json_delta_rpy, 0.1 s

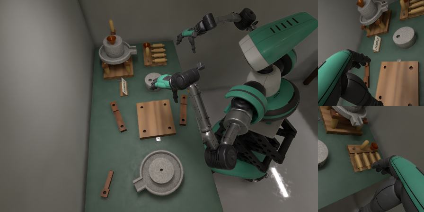R 557 46 237, 0 0 -100, 100 0 0, 96, tips 15 -12 123, 21 106 124, 4 106 125, -13 107 122, -28 104 102. L 405 421 294, 2 1 -100, -99 11 -1, 96, tips 15 12 123, 21 -106 124, 4 -106 125, -13 -107 122, -28 -104 102. Base. Camera 89 850 976, 36 -43 -83, -77 -64 0

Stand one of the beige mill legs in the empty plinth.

{"left": {"position": {"x": 24.4, "y": -6.9, "z": -10.9}, "rotation": {"roll": 0.2, "pitch": -0.3, "yaw": -2.2}}}
